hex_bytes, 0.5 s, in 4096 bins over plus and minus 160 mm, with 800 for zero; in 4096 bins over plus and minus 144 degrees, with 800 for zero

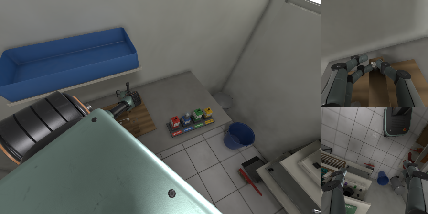R 516 507 -84, 0 100 0, -77 0 64, 126, tips 0 -75 146, 12 74 147, -12 74 147. L -265 728 626, -50 56 66, 86 40 31, 10, tips 0 11 146, 12 -23 147, -12 -10 144. Base. Head 40 55. Camera 875, 0 82 57, 100 0 0

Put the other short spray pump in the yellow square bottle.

8008008008008008000008008008008008008008008008009827296D2800800800FFF800800800800800800800800800800800800800800
